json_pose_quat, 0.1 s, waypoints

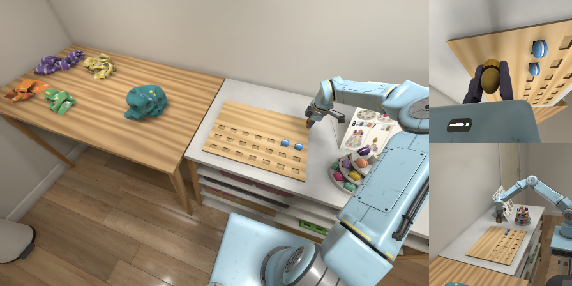R 660 -10 89, 0 0 -100, -100 -7 0, 26. Base. Camera 8 209 713, 54 20 -82, 34 -94 0
{"arm": {"position": [0.660, -0.010, 0.089], "rotation": [0.000, 0.730, -0.684, 0.002], "gripper": 0.026}, "base": [0.000, 0.000, 0.000]}

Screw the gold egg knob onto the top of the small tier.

{"arm": {"position": [0.644, -0.031, 0.107], "rotation": [0.001, 0.483, -0.876, 0.002], "gripper": 0.000}}
